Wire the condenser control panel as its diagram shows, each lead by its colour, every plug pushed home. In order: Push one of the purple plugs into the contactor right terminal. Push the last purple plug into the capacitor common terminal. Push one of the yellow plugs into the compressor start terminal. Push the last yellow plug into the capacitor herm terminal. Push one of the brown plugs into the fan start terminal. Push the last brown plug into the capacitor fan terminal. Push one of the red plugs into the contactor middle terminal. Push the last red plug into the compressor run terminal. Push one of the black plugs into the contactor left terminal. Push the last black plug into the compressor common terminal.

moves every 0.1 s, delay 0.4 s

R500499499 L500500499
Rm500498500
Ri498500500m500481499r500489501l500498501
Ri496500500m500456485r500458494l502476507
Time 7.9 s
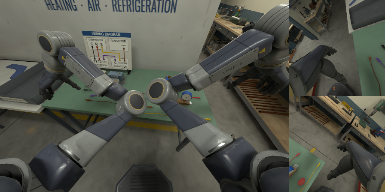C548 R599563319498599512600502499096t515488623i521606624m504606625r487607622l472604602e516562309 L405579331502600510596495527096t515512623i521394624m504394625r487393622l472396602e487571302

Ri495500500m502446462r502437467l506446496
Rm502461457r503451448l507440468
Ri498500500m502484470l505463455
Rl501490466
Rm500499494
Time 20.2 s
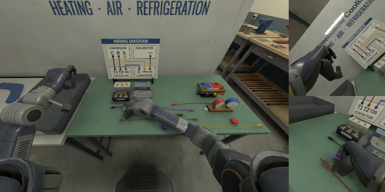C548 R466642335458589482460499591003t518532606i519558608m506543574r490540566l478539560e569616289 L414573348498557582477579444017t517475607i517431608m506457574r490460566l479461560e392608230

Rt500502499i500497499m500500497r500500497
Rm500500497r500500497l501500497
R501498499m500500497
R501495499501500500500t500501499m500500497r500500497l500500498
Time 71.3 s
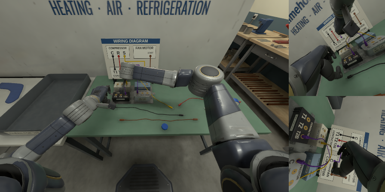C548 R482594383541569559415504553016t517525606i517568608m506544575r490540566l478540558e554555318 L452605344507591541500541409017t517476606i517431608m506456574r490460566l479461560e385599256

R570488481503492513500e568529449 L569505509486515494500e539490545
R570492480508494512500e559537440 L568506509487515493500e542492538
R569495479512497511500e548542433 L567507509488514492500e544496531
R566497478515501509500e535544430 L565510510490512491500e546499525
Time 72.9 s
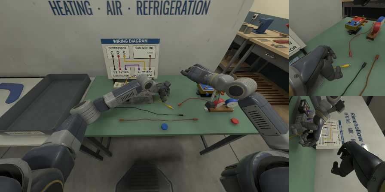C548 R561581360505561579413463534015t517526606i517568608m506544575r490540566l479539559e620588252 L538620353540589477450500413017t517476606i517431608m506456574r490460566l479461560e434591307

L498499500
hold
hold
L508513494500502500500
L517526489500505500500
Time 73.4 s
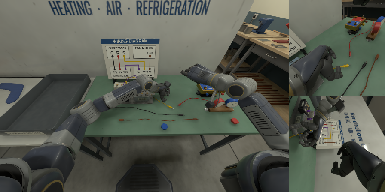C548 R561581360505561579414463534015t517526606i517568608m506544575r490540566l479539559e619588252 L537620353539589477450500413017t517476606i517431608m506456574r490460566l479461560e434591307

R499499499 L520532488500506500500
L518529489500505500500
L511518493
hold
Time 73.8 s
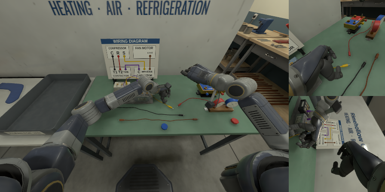C548 R561581360505561579413463534015t517526606i517568608m506544575r490540566l479539559e620588252 L540624352539589476448500415017t517476606i517431608m506456574r490460566l479461560e435592307

hold
hold
L499507498501502500500t500496500i500504500
L499515498501504500500t500495500i500505500
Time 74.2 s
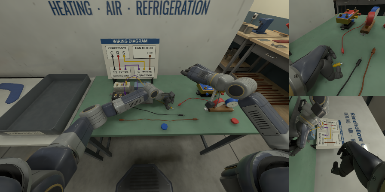C548 R560581360505561579414463534015t517526606i517568608m506544575r490540566l479539559e619588252 L546634348537589474443499418017t517476606i517431608m506456574r490460566l479461560e441596305

L500516499500504500500i500505500e502503498
L500512499500503499500i500505500e502502499
L499507499t500498500i501505500
L498504498i501505500
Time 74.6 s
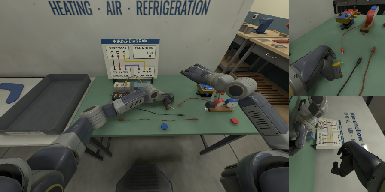C548 R560581360505561579413463534015t517526606i517568608m506544575r490540566l479539559e619588252 L546637348536589474441500419014t517474606i517433608m506456574r490460566l479461560e441597305

Lt500497500i501505500
L499501499t500497500i500505500
Lt500496500i500505500
Lt499500500i500501499
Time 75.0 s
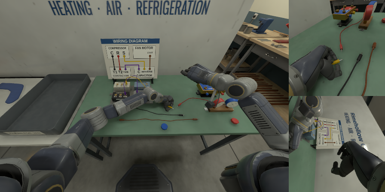C548 R560581360505561579414463534015t517526606i517568608m506544575r490540566l479539559e619588252 L546641348536589472438501421007t517470606i518439608m506456574r490460566l479461560e442598304

Lt500498499i501503498r500500499l500500499
Lt500495497i501506496m500500497r500500497l500500497
Lt501492497i502508496l501500497
L499497499501500501500m500500497r500500497
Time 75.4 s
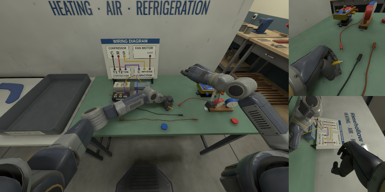C548 R561581360505561579414463534015t517526606i517568608m506544575r490540566l479539559e619588252 L546641348536589472438501421002t518467607i518443608m506456574r490460566l479461560e442598304

L499492499m500500497r500500497l501499497
L499481499502500502500t500494497i500507497m500500497r500500497
L498471500505501503500t500497498i499504498m500500497r500500497l500500498
L493467501509503505500m500500497r500500497l500500498
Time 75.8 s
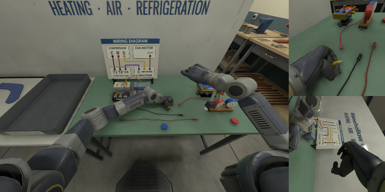C548 R560581360505561579414463534015t517526606i517568608m506544575r490540566l479539559e619588252 L546642348536589472438501421001t518466606i519444607m506456571r490460564l479461557e442599304

L487469502513504508500m500500497r500499498l500499498e491479510
L481472505517504510500e487478509
L478475506520505512500i501505497m500499498r499499499l500499499e486479507
L477477506522506514500t500496498i501506497r499499499e487480506
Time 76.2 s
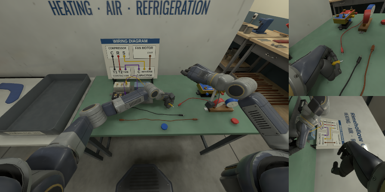C548 R560581360505561579414463534015t517526606i517568608m506544575r490540566l479539559e619588252 L545633349532592478437503422001t518466606i519444608m507456567r491460560l479461554e441595306

L476477506523506514500t500495497i501507496l500499499e487480505
L475479506524505515500t500494497m500500499r500499499l500499499e486480504
L473482507525504516500t500493497i502508496r500499499
L471486508524504516500r500499499
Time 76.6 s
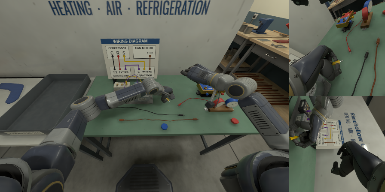C548 R560581360505561579413463534015t517526606i517568608m506544575r490540566l479539559e619588252 L537621352515599503431513429001t518466606i519444608m507455564r490459558l479459552e436586310

L469490509523503516500t500493496r500499499
L466493509522501517500t500494497i500507497
L466494509521500516500t501495497i500506497e484490497
L467496510520500515500t501494497i501507496e486490497
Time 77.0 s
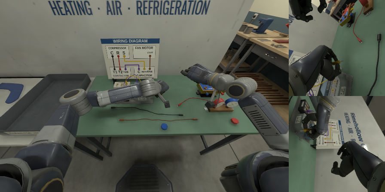C548 R561581360505561579414463534015t517526606i517568608m506544575r490540566l479539559e619588252 L524612357494592539422520441001t517466606i519444608m507455563r490458557l478458551e430578311

L467498511518498515500t501494496
L471504512515497513500t500496497i500505497
L477511514512497512500t500498498i500504498
L484517514509497510500m500500501r500500501
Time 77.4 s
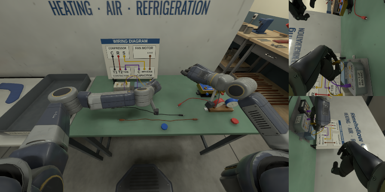C548 R561581360505561579414463534015t517526606i517568608m506544575r490540566l479539559e620588252 L509608363475570567416519449001t517466607i519444608m507455563r490457556l478458551e422573310

L489519513507497508500l500501501
L494515508
L497508504
L498503501
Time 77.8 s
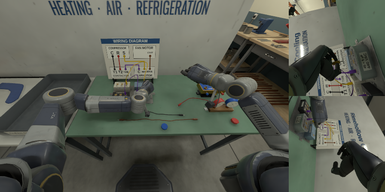C548 R561581360505561579414463534015t517526606i517568608m506544575r490540566l479539559e620588252 L497610370460547579415513449001t517466606i519444608m507455563r490457556l478458551e418573309

hold
hold
L500503499501500499500
L500506499501499498500e503503500
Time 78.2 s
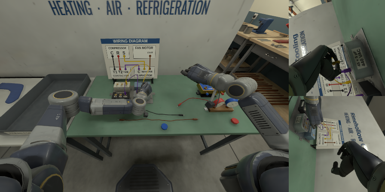C548 R561581360505561579414463534015t517526606i517568608m506544575r490540566l479539559e620588252 L495616373456541580415511448001t517466606i519444608m507455564r490457557l478459552e420576309

L500506499
L500505499
L500505499
L499505499
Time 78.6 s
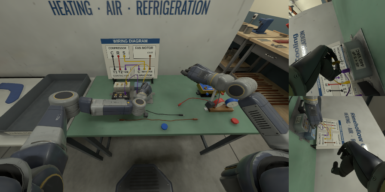C548 R561581360505561579414463534015t517526606i517568608m506544575r490540566l479539559e620588252 L495617373457541580415512448001t517466606i519444608m507455564r490457557l478459552e420577308

L499505499
L499504499
L499503499
Lt500497498i500505497m500500501
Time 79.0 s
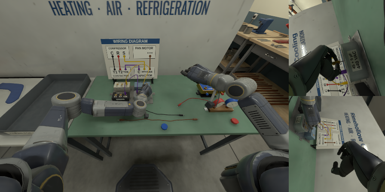C548 R561581360505561579414463534015t517526606i517568608m506544575r490540566l479539559e619588252 L495620373456542580416513447001t517466606i519444608m507455564r490457557l478459552e421578308

Lt501495498i500506497m500501500
Li501507497m500500499r500500499l501499499
Lt502494497i502508497
Lt502492496i502509496
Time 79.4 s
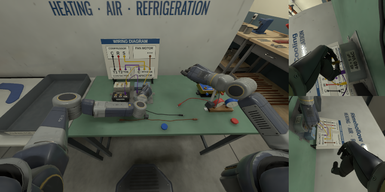C548 R561581360505561579414463534015t517526606i517568608m506544575r490540566l479539559e619588252 L495621374456541580416513447001t517466606i519444608m507455564r490457557l478459552e421580308

L498503499501500499500t503484491i503516490m500500501r500500501l500500501
L498504498t505474482i505524481
L497507498501500498500t506471478i506527477
L498510498m500500499r499500499l500500499
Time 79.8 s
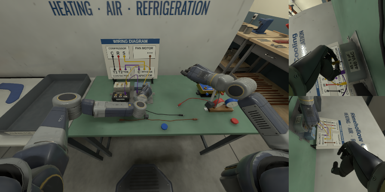C548 R561581360505561579414463534015t517526606i517568608m506544575r490540566l479539559e619588252 L495621374456541580416513448001t516466606i519444608m507455563r490457556l479458551e421580308

L498512498500500498500
L499513497500500498500
L499515498r500499499
L499516498
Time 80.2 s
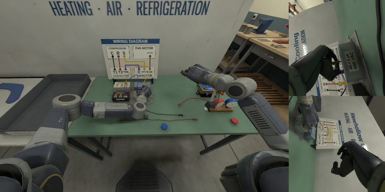C548 R561581360505561579414463534015t517526606i517568608m506544575r490540566l479539559e620588253 L495622374457541581416516448000t516465606i519444608m507455564r490457558l478458552e420581308

L499514497500500499500
hold
L500507497498500501500
L501500499496500504500e503491505
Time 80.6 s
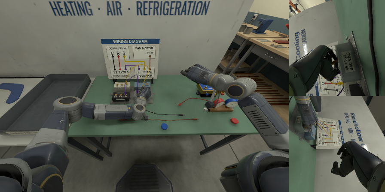C548 R561581361505561579414463534015t517526606i517568608m506544575r490540566l479539559e619588253 L495625374458540581417518448000t513463605i518443608m507455563r490457556l478458551e420583307

L501498499496501504500
hold
hold
hold
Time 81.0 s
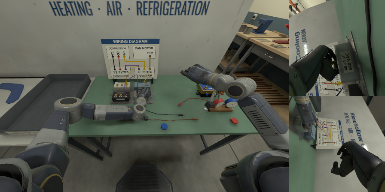C548 R561581361505561579414463534015t517526606i517568608m506544575r490540566l479539559e619588253 L495625374458541581417518447000t513463605i518443608m507455563r490457556l478458551e420584307

Lt506475482i506526480
Lt503488493i503514492
L499499499t500501500i500501500
L499499499t500502500i500498500
Lt501503500i500497500
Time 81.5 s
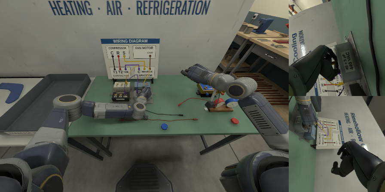C548 R561581360505561579414463534015t517526606i517568608m506544575r490540566l479539559e620588252 L495625373457542580416514448000t514463606i519443608m507455563r490457556l478458551e421581307

Lt501503499i500497499
Lt501507501i499493499m500501504r500501502l500501501
Lt502504500i499494499m500501507r500502506l500501503
Li499497500m500501507r500501504
L499497499497502503500t502500500m500500506r500502506l501501505
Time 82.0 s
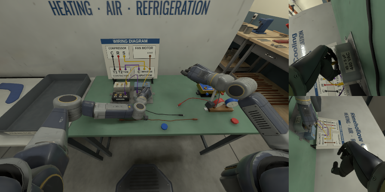C548 R561581360505561579414463534015t517526606i517568608m506544575r490540566l479539559e620588252 L495625373457542580416514448003t514466606i518441609m507455563r490457556l478458551e421581307

L498494500492505508500r500501505
L498493500491505509500m500500503r500502503l500500503
Lr500500502l500500502
hold
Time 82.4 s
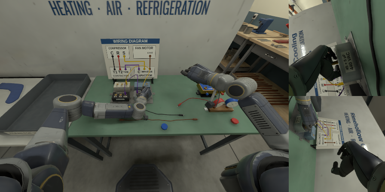C548 R561581360505561579414463534015t517526606i517568608m506544575r490540566l479539559e620588252 L495625373457542580416513448010t516471606i517435608m507457571r490458561l478459554e421581307

hold
L499499499500500500500l501500501
Lt501495500i501505500l501501501
hold
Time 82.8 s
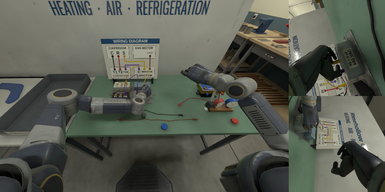C548 R561581360505561579414463534015t517526606i517568608m506544575r490540566l479539559e620588252 L495623374457545578412500452010t517471606i517435608m507457574r490460565l478460558e420575309

Li501505500
Lt500498500i501505500
Li500501499
Lt500498500
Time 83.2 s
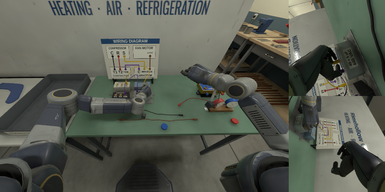C548 R561581360505561579414463534015t517526606i517568608m506544575r490540566l479539559e620588252 L495623373457545578412500452007t517469606i518438608m507457574r490460566l479461559e420575309

Lt499500500i500501499
Lt500497498i501506498m500500499r500500499l500500499
Lt501492495i502512495m500500497r500500497l500500498
Lt502486492i503516491l501500497
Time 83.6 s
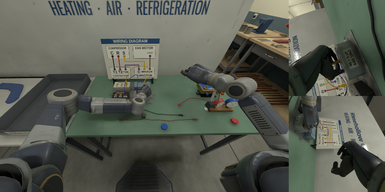C548 R561581360505561579414463534015t517526606i517568608m506544575r490540566l479539559e619588252 L495623373457545578412500452002t518466606i519441608m507457574r490460566l479461559e419574309

Li503515491m500500497r500500497
Lm500500497r500500497l501499497
Lm500500497r500500497
Lm500500497r500500497l500500498
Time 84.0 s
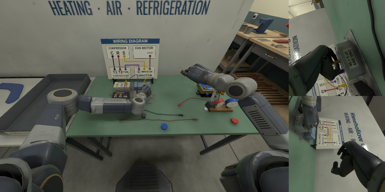C548 R561581360505561579414463534015t517526606i517568608m506544575r490540566l479539559e619588252 L495623374457545578412500452000t518464605i519443608m507457572r490460564l479461558e419575309

Lm500500497r500499497l500500498
L498500499t502481488i504520486m500500497
L498502499500500499500t504474481i506526479m500500497r500499498l500499498
L498504498501500498500m500499498r500499498
